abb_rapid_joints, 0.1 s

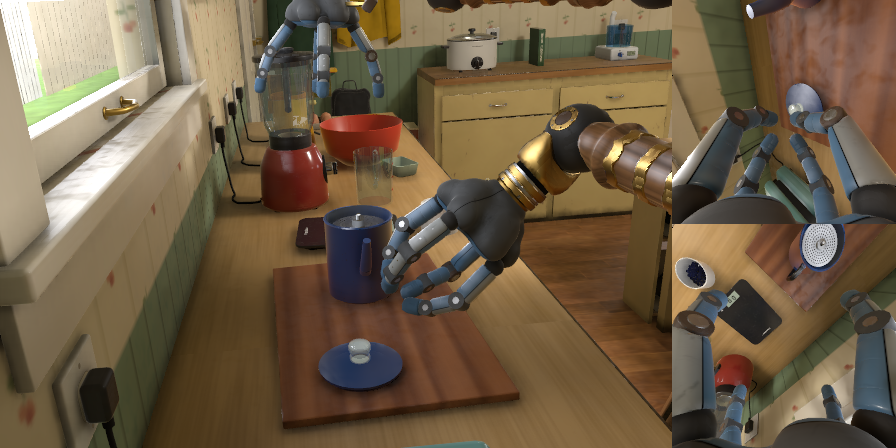R joints 52 88 -73 103 91 -98 50, 702 -258 334, 11 12 -99, 99 1 11, 195, tips 0 -110 179, 109 0 179, 0 109 179, -109 0 179. L joints 68 67 -112 140 12 -78 117, 621 191 134, 75 -7 -66, -54 -65 -54, 32, tips 0 26 179, 26 0 179, 0 -26 179, -26 0 179. Torso joints 431. Camera 733 933 504, -4 -94 -35, -100 6 -6
T_ROB_R: MoveAbsJ [52.3,87.6,-72.9,103.3,90.9,-98.0,50.0], vmax, fine, tool0;
T_ROB_R: g_MoveTo 195.4;
T_ROB_R: Set_thumb [0.0,-109.6,178.9];
T_ROB_R: Set_index [109.4,0.0,179.0];
T_ROB_R: Set_middle [0.0,109.4,179.0];
T_ROB_R: Set_ring [-109.4,0.0,179.0];
T_ROB_L: MoveAbsJ [68.1,66.6,-111.8,140.3,12.3,-78.3,116.7], vmax, fine, tool0;
T_ROB_L: g_MoveTo 31.9;
T_ROB_L: Set_thumb [0.0,25.8,179.3];
T_ROB_L: Set_index [25.9,0.3,178.7];
T_ROB_L: Set_middle [0.4,-25.7,178.9];
T_ROB_L: Set_ring [-26.1,0.3,179.1];
Set_torso [430.7];

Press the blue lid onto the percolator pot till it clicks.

T_ROB_R: MoveAbsJ [52.2,87.6,-72.9,103.3,90.8,-98.0,50.0], vmax, fine, tool0;
T_ROB_L: MoveAbsJ [69.4,65.7,-113.2,140.3,9.6,-78.3,117.5], vmax, fine, tool0;
T_ROB_L: Set_thumb [0.0,26.2,179.6];
T_ROB_L: Set_index [25.8,0.3,178.7];
T_ROB_L: Set_ring [-26.4,-0.5,179.1];
